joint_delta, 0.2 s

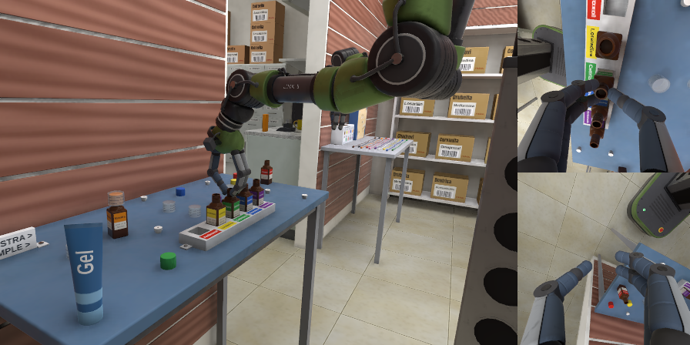R joints 17 4 105 -16 -77 -153, 501 -375 998, -5 5 -100, -70 71 7, 33, tips 0 -25 146, 12 24 146, -12 24 146. L joints -1 -12 102 -10 -57 -162, 422 228 876, -12 -3 -99, 96 25 -12, 10, tips 0 13 144, 12 -15 146, -12 -11 146. Torso joints 781. Base. Camera -155 765 1091, 66 -72 -22, -73 -68 4

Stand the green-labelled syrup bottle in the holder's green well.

R500500500500500500501t500500500i500500500m500500500 L496500521509481483503t500502499i500497499m500498499 B500500500
